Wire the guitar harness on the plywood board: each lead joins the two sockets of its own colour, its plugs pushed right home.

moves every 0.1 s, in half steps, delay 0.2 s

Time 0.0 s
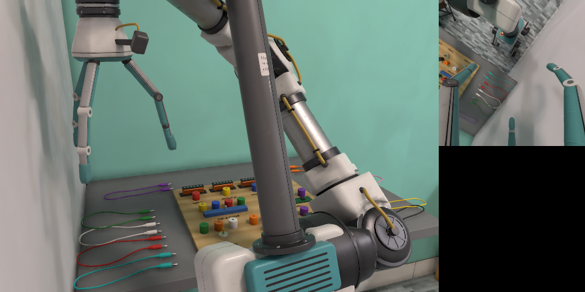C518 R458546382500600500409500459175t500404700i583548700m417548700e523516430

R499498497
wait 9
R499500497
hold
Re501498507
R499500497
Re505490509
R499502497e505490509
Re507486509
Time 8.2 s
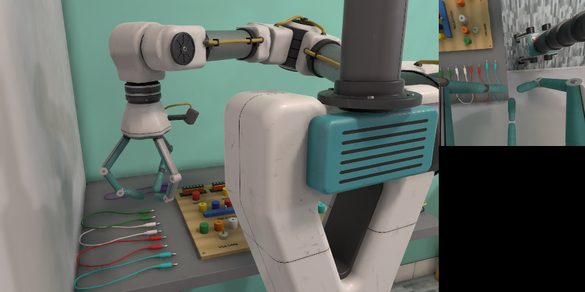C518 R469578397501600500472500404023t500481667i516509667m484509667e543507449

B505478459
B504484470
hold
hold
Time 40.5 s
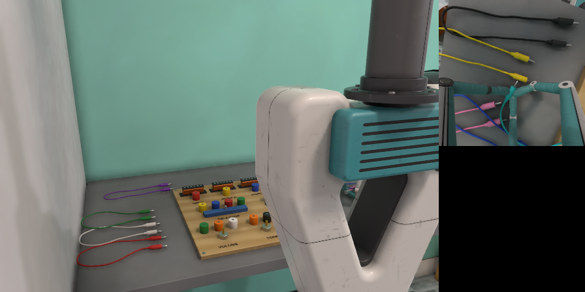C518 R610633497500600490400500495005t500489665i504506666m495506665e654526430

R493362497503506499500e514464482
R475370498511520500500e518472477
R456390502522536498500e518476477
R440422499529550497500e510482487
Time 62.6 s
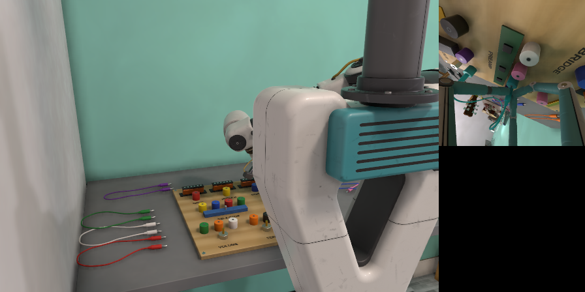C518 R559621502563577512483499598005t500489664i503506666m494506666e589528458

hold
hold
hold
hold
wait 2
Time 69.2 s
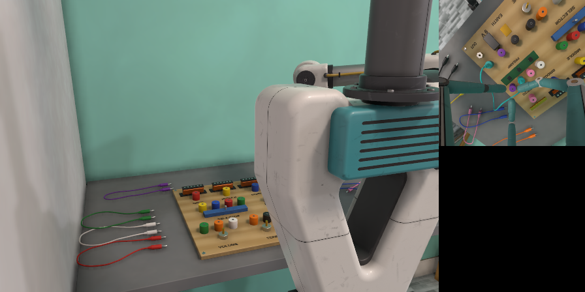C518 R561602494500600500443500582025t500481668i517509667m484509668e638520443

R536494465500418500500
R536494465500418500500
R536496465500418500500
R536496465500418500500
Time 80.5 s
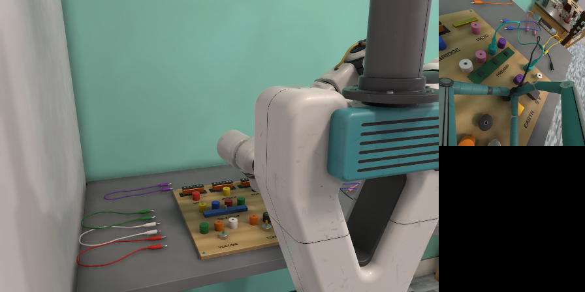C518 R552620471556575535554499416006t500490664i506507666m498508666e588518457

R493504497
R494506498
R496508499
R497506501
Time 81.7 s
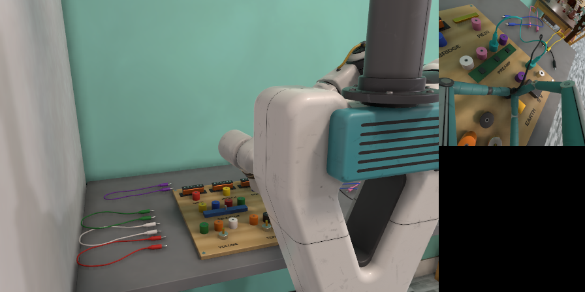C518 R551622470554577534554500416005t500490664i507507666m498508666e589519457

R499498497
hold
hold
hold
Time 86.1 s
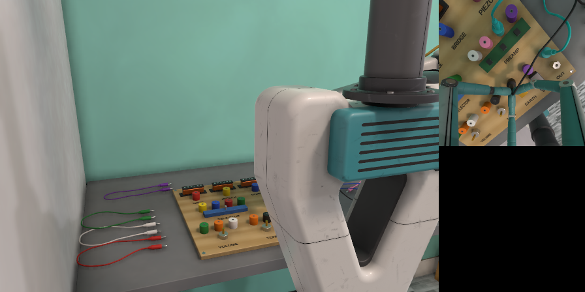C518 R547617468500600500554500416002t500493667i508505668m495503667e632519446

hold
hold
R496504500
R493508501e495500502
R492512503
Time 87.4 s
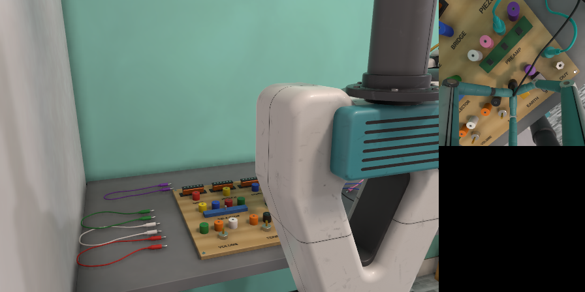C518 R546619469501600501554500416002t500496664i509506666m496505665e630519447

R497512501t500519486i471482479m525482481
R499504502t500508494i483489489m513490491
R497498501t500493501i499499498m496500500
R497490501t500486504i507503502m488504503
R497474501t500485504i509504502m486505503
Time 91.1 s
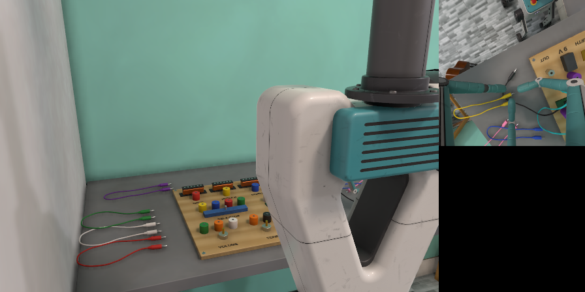C518 R604614470500600500423500564025t500481668i516510668m484509668e671525409

hold
hold
hold
hold
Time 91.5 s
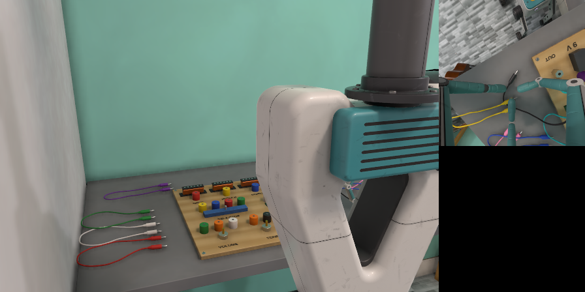C518 R604620470501600500425501566025t500481668i516510668m484509668e670526410

R496510494
R493524491
R491542485500502500500
R491554485
R492554488
R497548492
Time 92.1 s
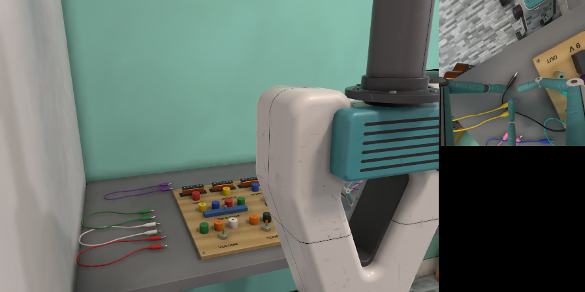C518 R603623469501600500425501566025t500481668i516510668m484509668e670527411

R497534497
R499522497
hold
R499502497
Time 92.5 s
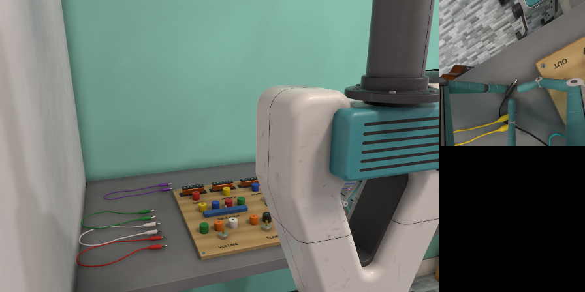C518 R603632467501600500426501567025t500481668i516510668m484509668e669529412

hold
hold
R499500497t500505500i496497500m504498500
R499502497
Ri496497500m504498500
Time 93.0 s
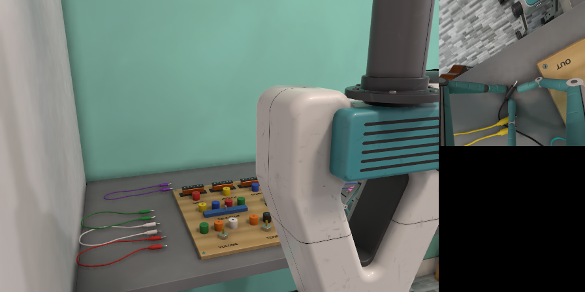C518 R603634468501600500425501567024t500481667i516509668m484509668e668529413

Ri496498500m504498500
Rt500500501i499500500m501500500
Rt500506497i494497496m506496496
Rt500512493i488493491m513492491
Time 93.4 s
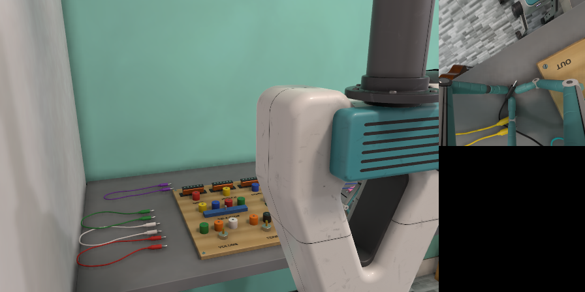C518 R603634468501600500425500567014t500486667i511506668m488507668e668529413

Rt500515490i484490489m517489488
Rm514491491
Rt500515492i488490492m512490492
Rt500514493
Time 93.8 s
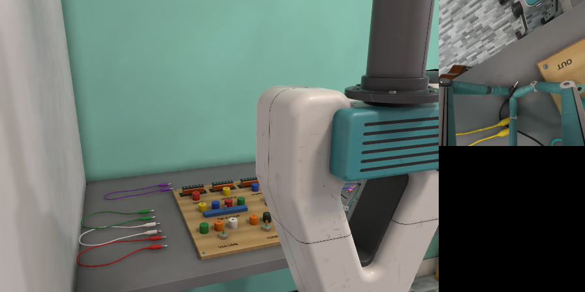C518 R603634467501600500425501567005t500488664i505506664m495506664e668529413

hold
hold
hold
hold
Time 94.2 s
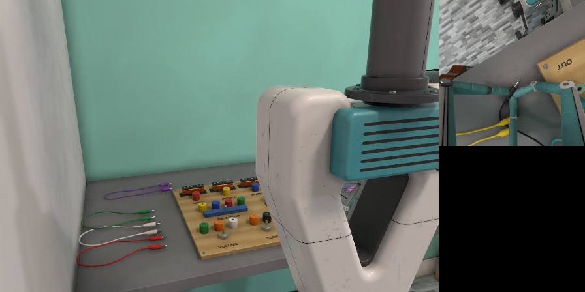C518 R603634467501600500425501567005t500489664i504506664m495506664e668529413

R499486497
R499470497
R499442497
R497414497
R496384499
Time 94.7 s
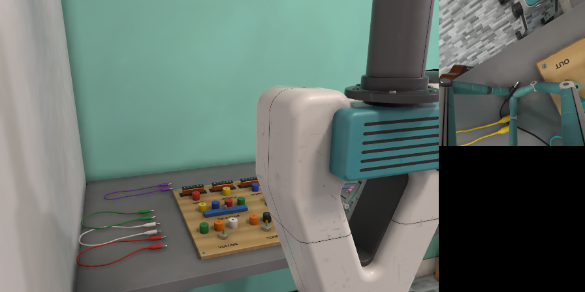C518 R603632467501600500425501567005t500489665i504506664m495506664e669529412

R490366498503502499500
R465370497508510490500
R437388496516518483500
R409418496523526475500
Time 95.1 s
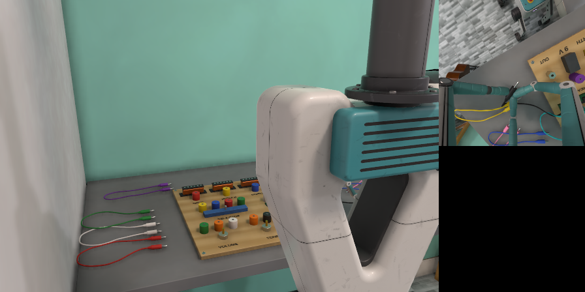C518 R602613468501600501426500567005t500489664i504506664m495506664e671527409

R394442496526530472500
R387462496528534468500e383444623
R384476494527534466500e356440632
R384484494524534462500e329442630
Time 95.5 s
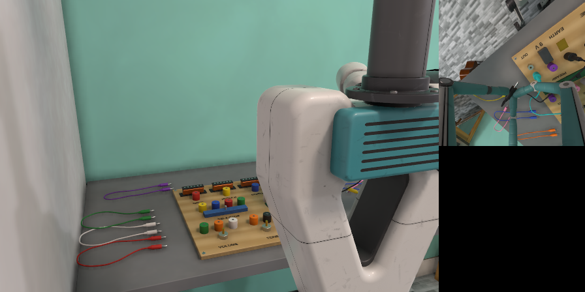C518 R588599468516598512437500577005t500489664i504506664m495506664e663521420

R384490494521534463500e309452615
R384496494519536463500e289448596
R382498493520536461500e273438572
R382504493518534460500t500513494i488489491m513490490e255438546
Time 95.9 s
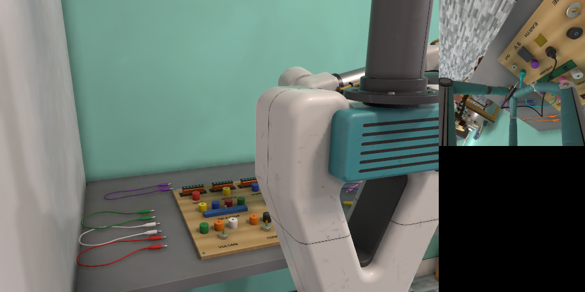C518 R573597468537591519451501587005t500489664i504506664m495506664e635511443

R385512492516532459500e255450520
R395536492512530464500e278494505
R412560495510526470500
R444588495506516481500
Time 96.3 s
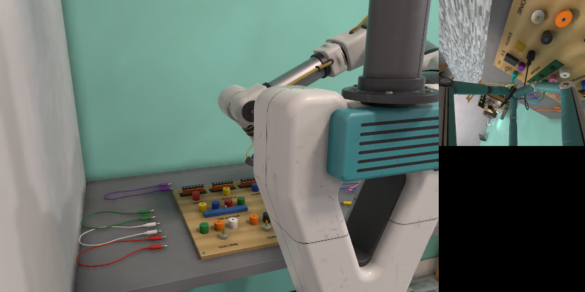C518 R553597468564575517473501596005t500488665i504506664m495506664e593501454

R474600496504508491500
R493586497
R499560497
R499532497
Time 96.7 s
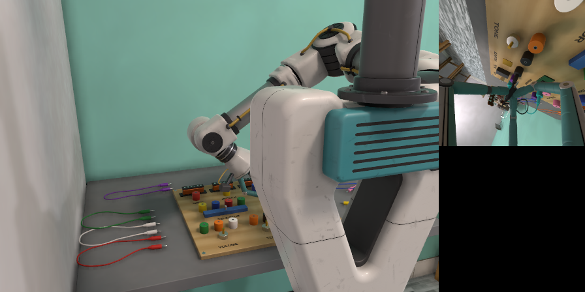C518 R544609467574567512483501598005t500488665i504506664m495506664e568510454

hold
hold
hold
hold
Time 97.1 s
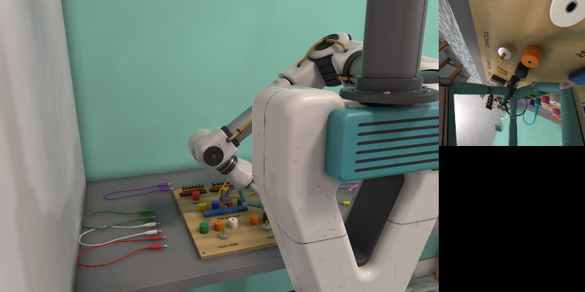C518 R544617467573567513483500599005t500488665i504506664m495506664e567516455

hold
R498502495502500490500
R498508495503500482500
R494512493503500482500
R493510495
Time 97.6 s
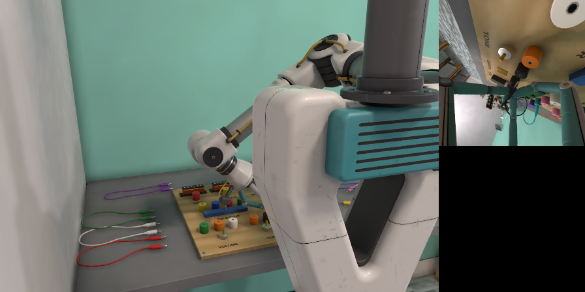C518 R544617467575565513483500598005t500488665i504506664m495506664e566516455

R491508494
R493506495
R491506496
R491506496m512490491
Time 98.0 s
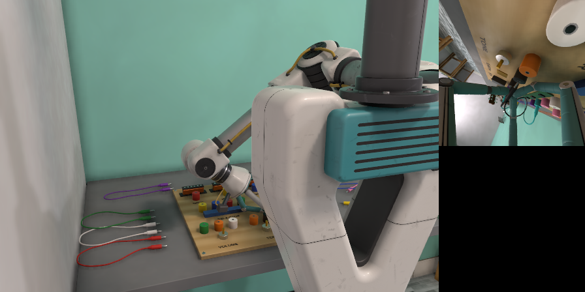C518 R544619466579560514483500598005t500488665i504506664m495506664e560520454

R491504496501500503500
R491500496
R488498497500500506500
R488496497499500508500
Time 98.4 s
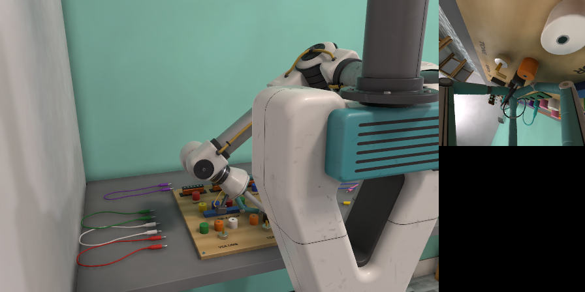C518 R543620466578561514483500598005t500488665i504506664m495506665e559521453

R486496497497500512500
R484496496497500514500
R483496495498500514500t500515491i489490491
R481496494498500516500e518484503
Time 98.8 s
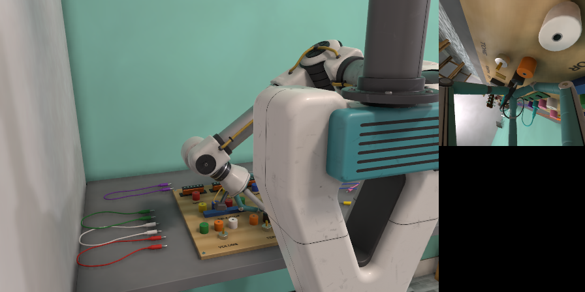C518 R541620466575565513482500598005t500488666i503506664m494506665e561519454

R481498494498500516500
R484498496497500514500
R486500497497500512500
R489500496497500512500
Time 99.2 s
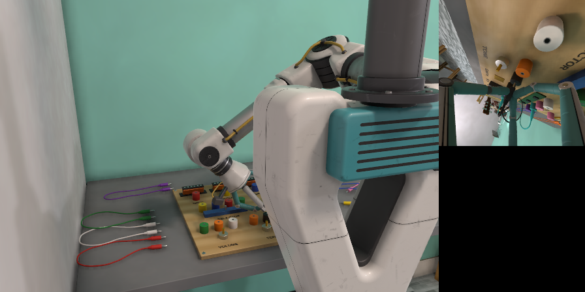C518 R539620466569571512482500598005t500489665i503507665m494506665e565517454

R489502496t500513493i490488491
R493502495500500506500
R497504497
R499506497
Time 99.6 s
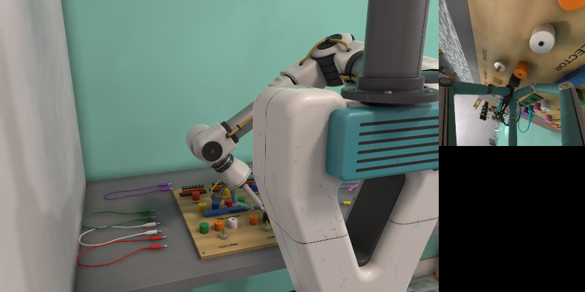C518 R537620465564576511482500598005t500489664i502507665m494506665e568516455

R499506497
R501506498
hold
R503504497
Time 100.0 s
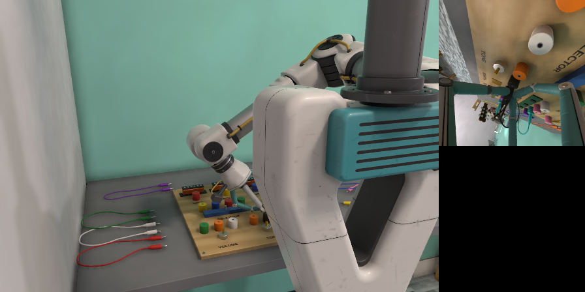C518 R537621465563576511482500598005t500489664i502507665m494506665e568516455

hold
hold
hold
Rt500512494i490489491m514491489
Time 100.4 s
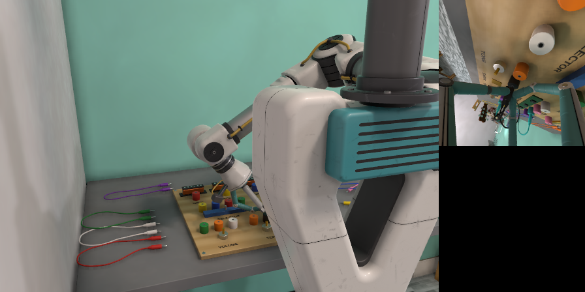C518 R537621465563577511482500598005t500489664i502507665m494506665e569516455

R499498497
hold
hold
hold
hold
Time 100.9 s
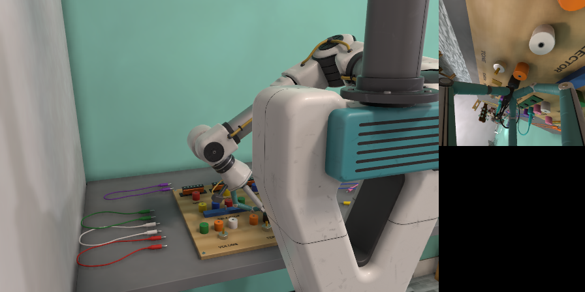C518 R537621465563577511482500598006t500489665i502507665m494506665e569516455

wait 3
Rt500511495i491490491
R499500497499500502500t500505498i496495496m506495496
R501502496500500506500t500499500i501500500m499500500
R501502496498500510500i502500500m498500500
R501500496498500516500t500499500i503501500m498501500
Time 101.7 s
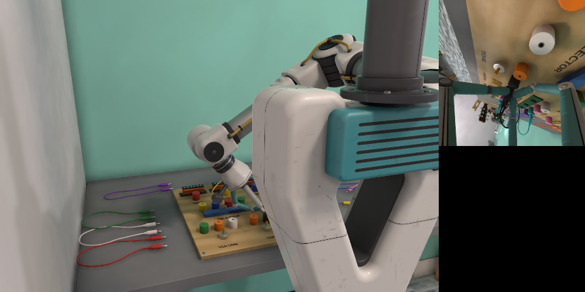C518 R537621465563577511482500598006t500488665i502507665m493506665e569516455

R501496498496500526500t500499500
R501490496494500536500
R501486496491500544500
R501484496491500548500
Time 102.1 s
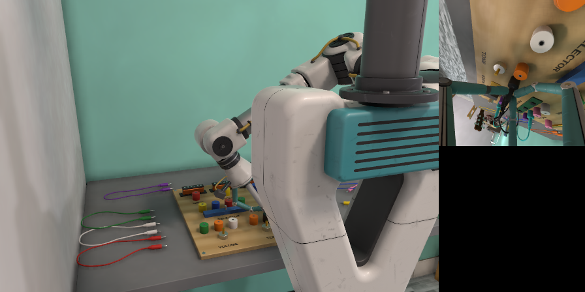C518 R536622465554584510482500598011t500486665i505508665m491508665e575515456

R501484496491500548500i499500500
R500482496492500546500t500501500
R500482496490500546500t500502500i501500500m499500500e617506482
R500482496491500544500e610506478
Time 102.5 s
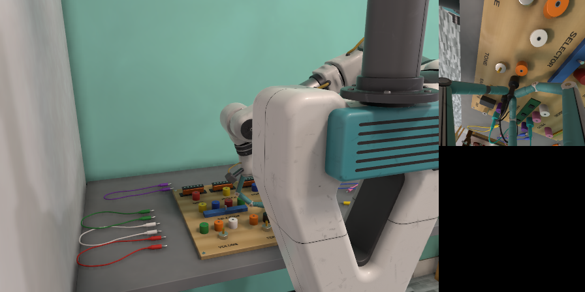C518 R535621465533594506482500598011t500486665i505509665m491507665e595513456

R499484497493500538500i502499500
R499484497495500528500
R497490497498500516500i502500501
Rt500499501i504500501m499500501
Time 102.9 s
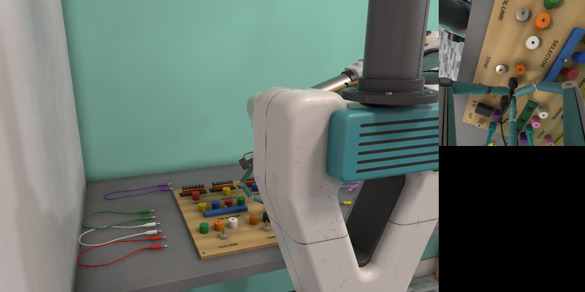C518 R534619464508600501482500598011t500488665i506509665m490507665e614514453

R496498499499500502500t500498502i504500502m498500502
Rt500498502i504499501
R499498497i502499501
Rt500499501
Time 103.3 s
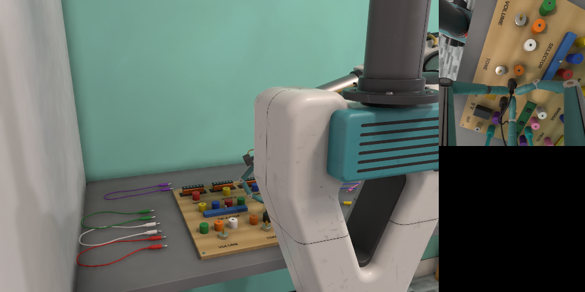C518 R533618464500600500482500598014t500487666i510508667m489507667e618515451

Rm499500500
Rt500502500i498498500m502498500
R499496497t500505500i496497500m504497500
R499494497t500505500
Rt500505500i496498500m504498500
Rt500505500i496498500m504498500
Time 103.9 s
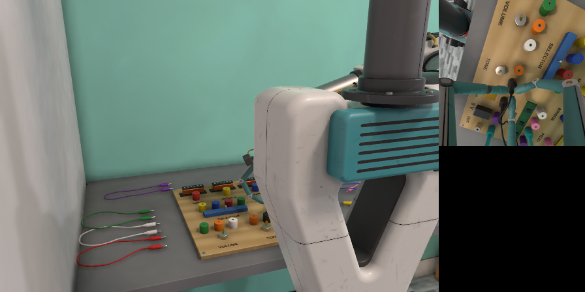C518 R533618464500600500482500598011t500488667i510506667m490506667e619515451

R499500497t500501500i496498500m501500500
R499502497t500501499i499500500m501499499
Rt500511493i488493492m513492492
R499502497t500518487i480488485m521487484
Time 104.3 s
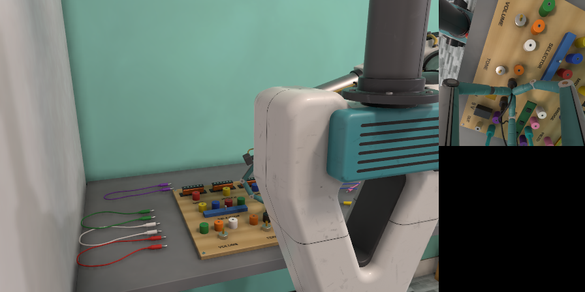C518 R533617464500600500482500598003t500493668i507504668m493505668e619515451

Rt500521484i476486481m525485480
Rt500522483i474484479m528484478
Rt500523482i472483476m530482475
hold
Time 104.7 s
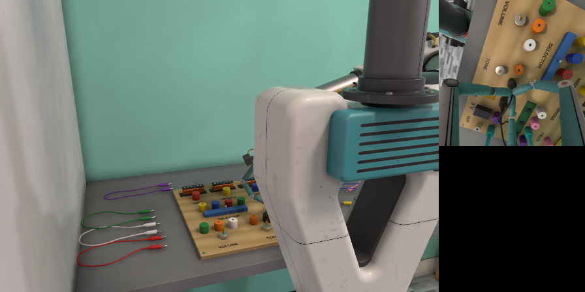C518 R533617464500600500482500598002t500494666i506504667m492505667e619515451

R499502493
R497506490
R498510488
R498514488
R498518488
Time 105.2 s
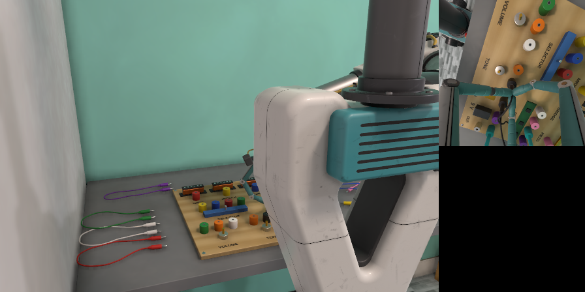C518 R533618464500600500482500598002t500495665i506504666m492505667e618515451

R498522488
R500524489
R499522491
hold
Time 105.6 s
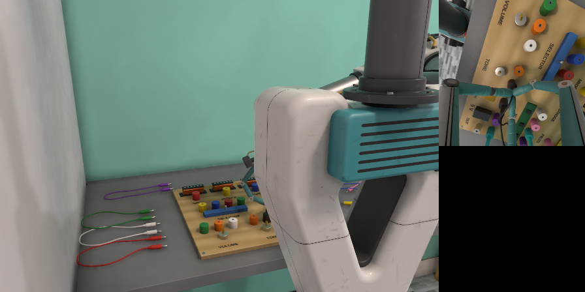C518 R533619464500600501482499598002t500495665i506505666m492505666e618516452

hold
R501520492t500522484i472482478m531482478
hold
hold
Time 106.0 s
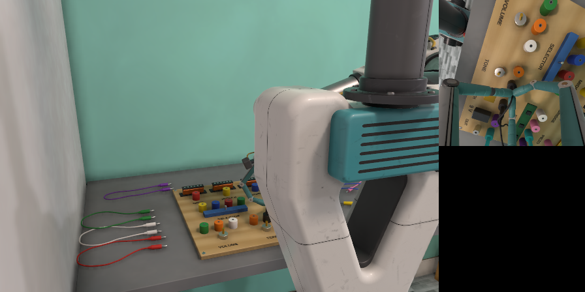C518 R532619464500600501482499598002t500496664i506505665m491506665e618516452

R502512490t500519486i475484481m528483481
R502506490t500507495i488491492m515491492
R502500490t500491502i504501500m499500500
R502494490t500486503i511504502m492504502
R501484492t500485504i512506503m490505503
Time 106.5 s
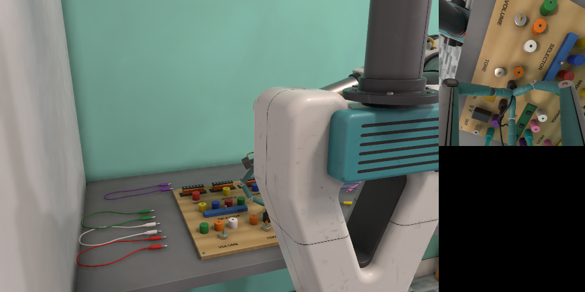C518 R532619464500600501482499598002t500495664i506505665m492505665e618516452

R500470496t500492502i510505503m490505503
R499446497t500499501i502501501m497501501
R499426497m501500500e511462489
R499416497t500501500m502499500e512454487
